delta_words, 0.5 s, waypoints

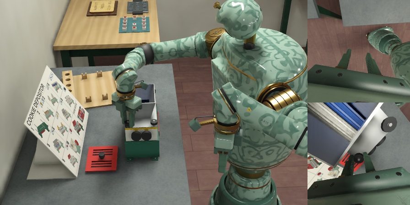R -122 960 1298, 0 100 0, 79 0 -61, 26. L 175 798 881, 1 100 0, 25 0 97, 42. Base. Camera 1125, -1 56 83, 100 2 0

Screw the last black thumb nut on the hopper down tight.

R left 1 up 1 away 1 ccw 62 open 10 L right 0 tipaway 0 B500500500
